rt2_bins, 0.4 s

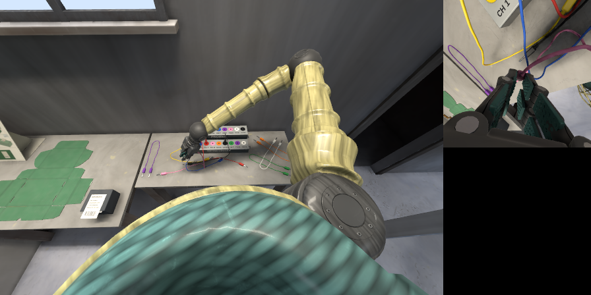R 605 -88 132, 23 38 -89, -96 -4 -27, 13. Base. Head -30 54. Camera 113 -38 841, 50 -29 -81, -51 -86 0

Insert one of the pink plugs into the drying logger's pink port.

0 134 88 138 79 127 156 255 128 128 128 128 128
